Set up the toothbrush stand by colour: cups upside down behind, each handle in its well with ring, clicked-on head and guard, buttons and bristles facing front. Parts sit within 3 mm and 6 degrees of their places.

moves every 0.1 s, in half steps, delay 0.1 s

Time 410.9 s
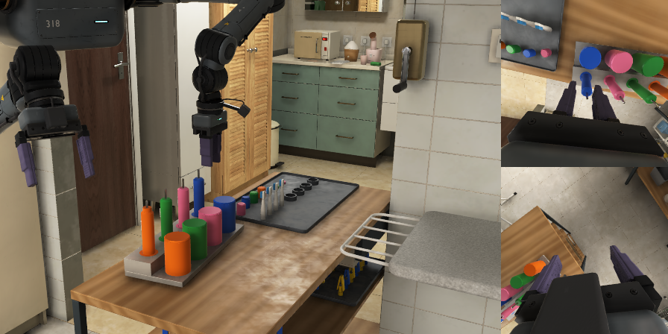C516 R414580506524589463420497440094e342578576 L476606622500600499458499409032e510500676

L548530591502502499500
L549530589
L549528589500502500500
L548528591e482514610
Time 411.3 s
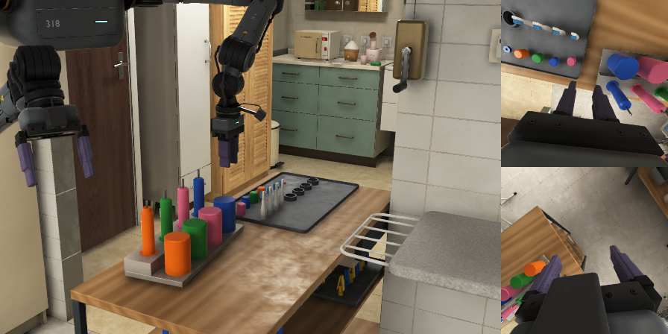C516 R414580506524589463420497440094e342578576 L487613642500600500456500410032e510502698

L550530591500502500500e475516608
L549530589
L549528589500502500500
L547528589e465504582
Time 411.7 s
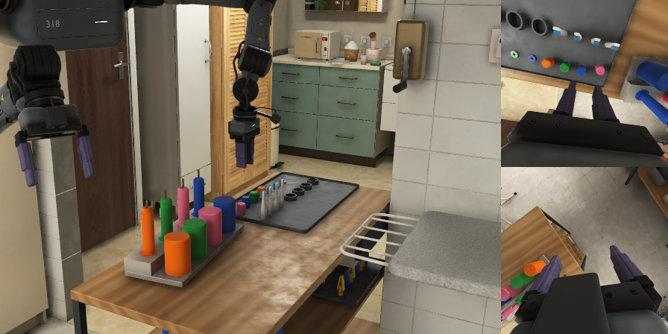C516 R414580506524589462420497440094e342578576 L497618659500600500456500410032e506504715

L548530591500502500500e463504576
L550530591
L549530589499502498500
L547530589
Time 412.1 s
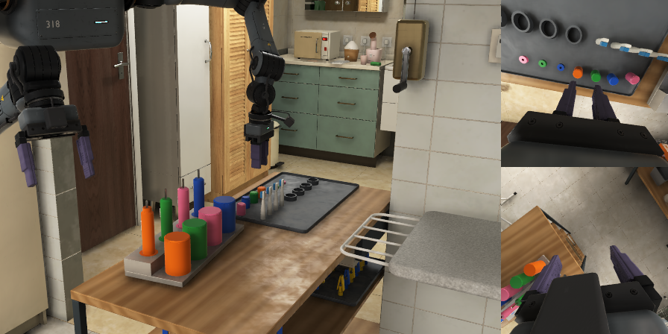C516 R414580506524589463420497440094e342578576 L509626682500600500454500411032e496504734

L547538588500502500500
L546546584500502500500
L538550567500502500500
L524548545
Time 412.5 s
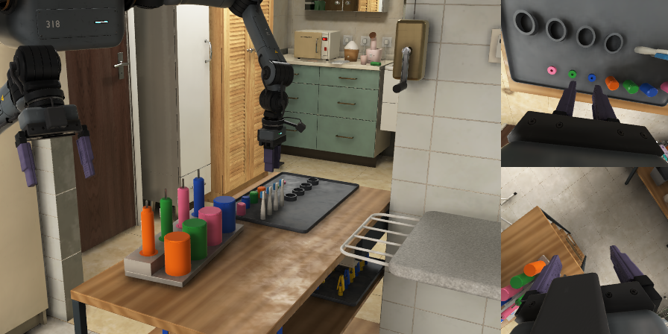C516 R414580506524589463420497440094e342578576 L518636700499600500453500412032e494505737

L514540523499502498500
L506530511
L501518504
hold
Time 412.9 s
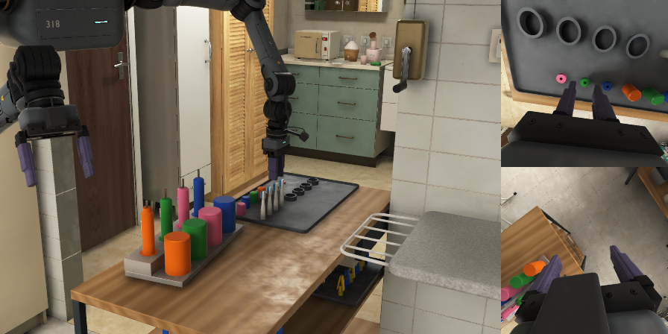C516 R414580506524589462420497440094e342578576 L520642703500600500452500412032e496508733

hold
hold
L502520499
L502540499e509528478
L499538498e506528481
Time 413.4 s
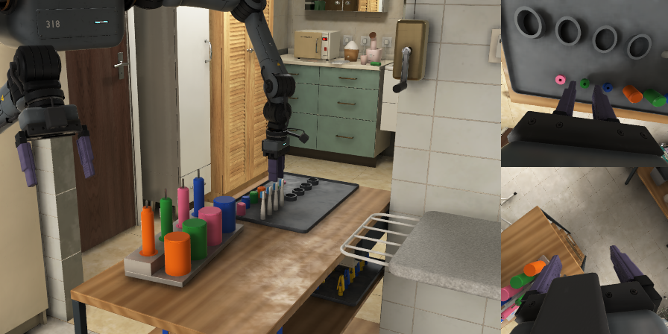C516 R414580506524589462420497440094e342578576 L520645703500600500452500412032e497511731

L498524501
hold
hold
L500500500
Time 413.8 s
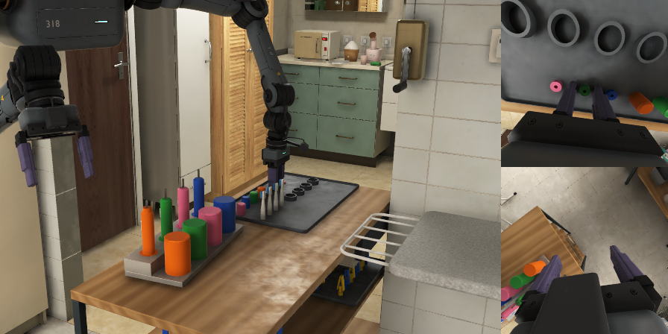C516 R414580506524589462420497440094e342578576 L520650703500600500452500412032e498513729

hold
L500500500500500500484
hold
hold
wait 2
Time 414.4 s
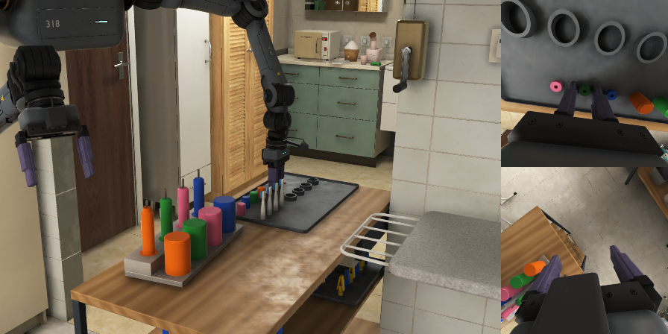C516 R414580506524589462420497440094e342578576 L520650703500600500452500412019e498513729

hold
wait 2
L499472496
L494446487500498500500
L481434464
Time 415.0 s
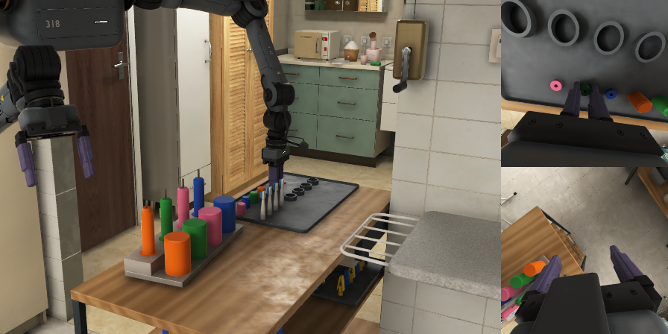C516 R414580506524589462420497440094e342578576 L520646702500600500452500412019e496510733

L463438436501498502500
L453444419
L452450415500498500500
L451454413500496500500
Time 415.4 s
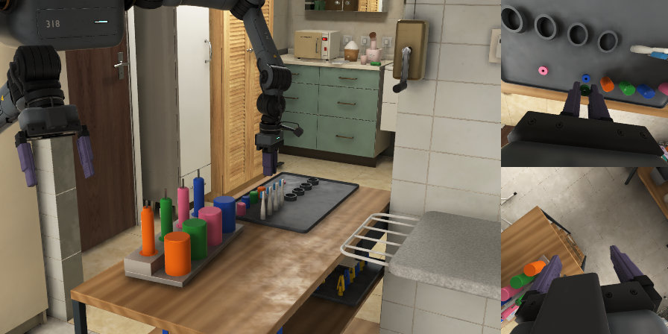C516 R414580506524589462420497440094e342578576 L513634690500600500453500412019e495507735

L451458413
L451460411500498500500
L449462412e529506444
L448464410501498502500
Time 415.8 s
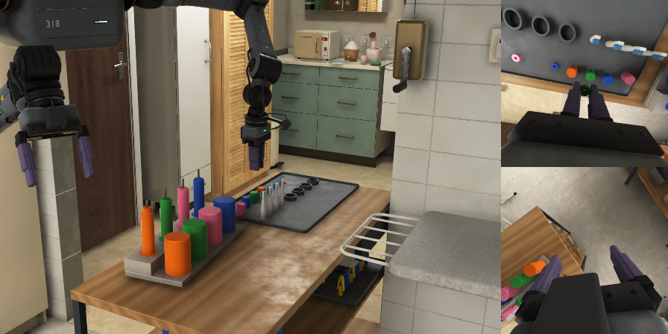C516 R414580506524589462420497440094e342578576 L501623669500600500456500410019e501508726

L450464409501496502500
L448464410
L448466410500498500500
L450466409500498500500
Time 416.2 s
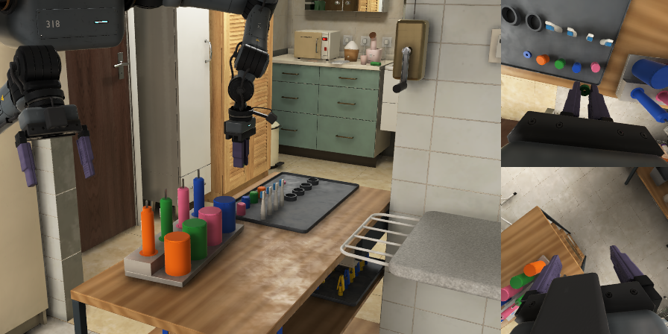C516 R414580506524589462420497440094e342578576 L490615649500600500457500410019e507510708

L450466409500498500500e518504397
L448468410500498500500e514496392
L448468410500498500500e507492390
L448470410501496502500e499482384
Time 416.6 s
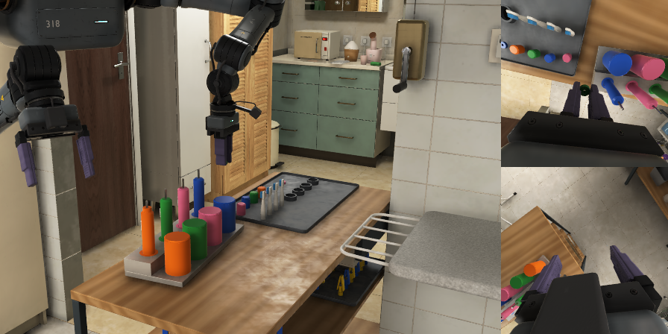C516 R414580506524589462420497440094e342578576 L478608629500600500459500409019e510510685

L449470405e490468377
L449472407500498500500e483462383
L447474408500498500500e472472387
L446478409500498500500e463472390
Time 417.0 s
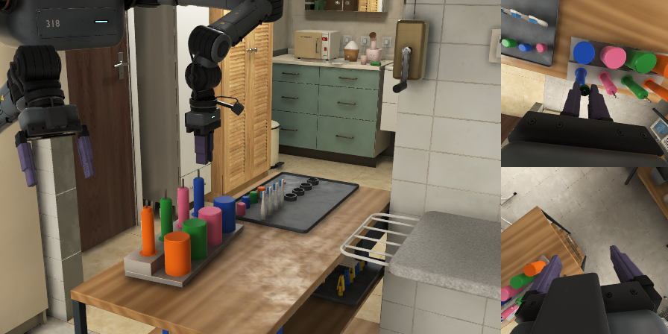C516 R414580506524589462420497440094e342578576 L467601609500600500461500408019e506503659

L447482408500498500500e456474397
L449490405e451490405
L448500410500498500500e449506418
L458510428498498501500
